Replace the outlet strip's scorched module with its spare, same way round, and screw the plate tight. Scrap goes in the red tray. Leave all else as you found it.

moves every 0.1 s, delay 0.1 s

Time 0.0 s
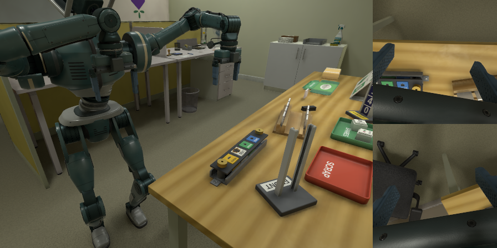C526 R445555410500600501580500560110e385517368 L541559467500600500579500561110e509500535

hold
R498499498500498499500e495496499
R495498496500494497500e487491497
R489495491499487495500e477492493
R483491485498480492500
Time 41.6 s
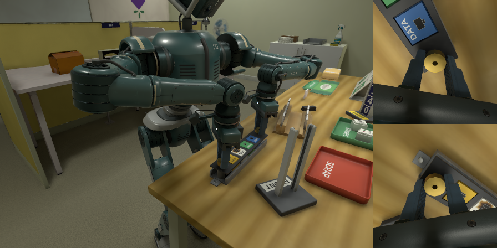C526 R526595374500600501487499599034e456529349 L569594422501600499486501599037e626545471

hold
R500500500500502501500 L500501500500502500500
R500500500500510500500 L500501500500510500500
R500500500500520500500 L500501500500520500500
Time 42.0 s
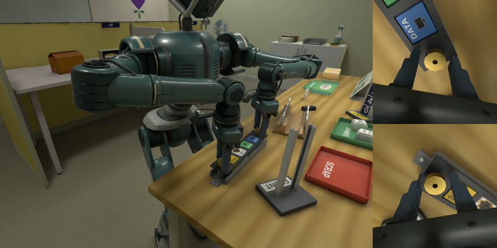C526 R526594374499600501490499600042e456529349 L569594422501600499489501599042e626545471

R499501500500532500500 L500500500500532500500
R500501501500541500500e500498500 L500500500500541500500
R500501501500545500500 L500500500500545500500
R500500500500546500500 L500500500500547500500e501496500
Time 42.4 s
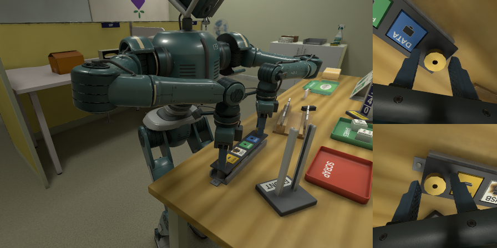C526 R526595374500600500540500591042e456529349 L569594422502600499539500592042e627544471

R500500500500547500500 L500501500500547500500
R500500500500547500500 L500501500500546500500
R500501500500546500500e500498500 L500500500500546500500
R500501500500546500500 L500500500500546500500
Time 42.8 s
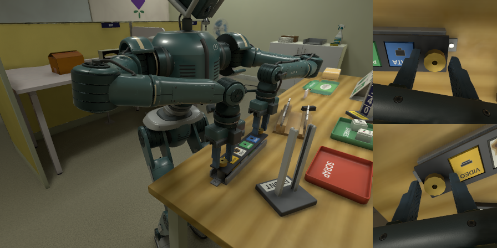C526 R526595374500600500590500544042e456529349 L569594422502600499589499545042e627543471

R500500500500546500500 L500501500500546500500
R500501500500545500500 L500501500500545500500e501495500
R500501500500537500500e500499500 L500500500500537500500
R500500500500527500460 L500500500500526500460
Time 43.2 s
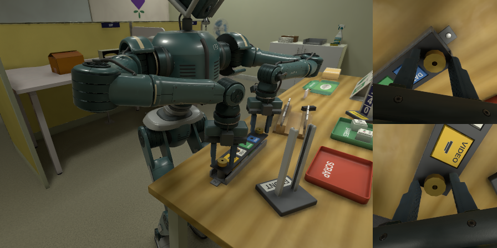C526 R526595374500600500598501478042e456529349 L569595422502600499598498480042e627542471

R500499500500514500460 L500500500500514500460
R500500500500504500460 L500500500500505500463
R500500500500500500467
L501500500
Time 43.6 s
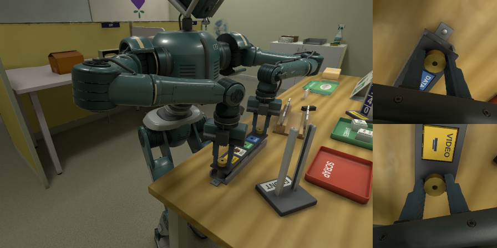C526 R526595374500600501592501461028e456529349 L569595422501600499592498462028e627541471

hold
R500500500500498500500 L501500500500497500500
R500500500500484500500 L501500500500484500500
R500500500500469500500 L501500500500469500500
